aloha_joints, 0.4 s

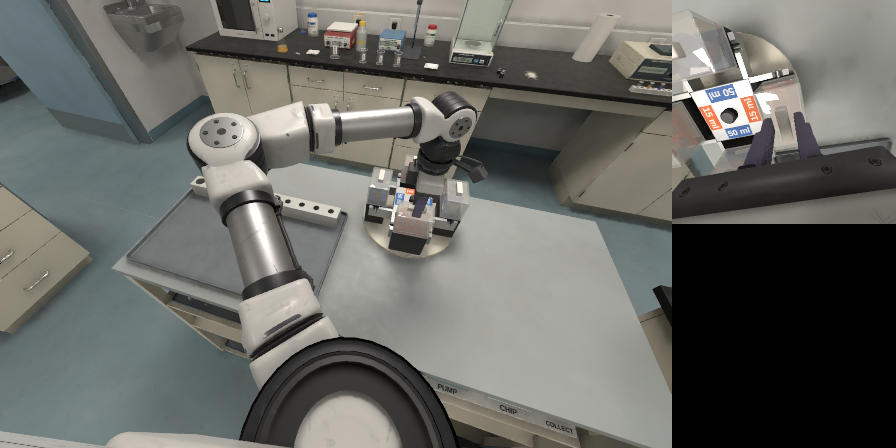R joints -38 104 87 109 76 88 28, 689 -141 164, 1 0 -100, -99 14 -1, 26. Torso joints 672. Base. Head 6 50. Camera 247 8 609, 64 7 -77, 11 -99 0
[-0.664, 1.818, 1.524, 1.897, 1.329, 1.537, 0.481, 0.24, 0.672, 0.000, 0.000, 0.000, 0.105, 0.874]

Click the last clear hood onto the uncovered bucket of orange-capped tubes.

[-0.666, 1.837, 1.498, 1.888, 1.302, 1.558, 0.486, 0.24, 0.672, 0.000, 0.000, 0.000, 0.105, 0.874]
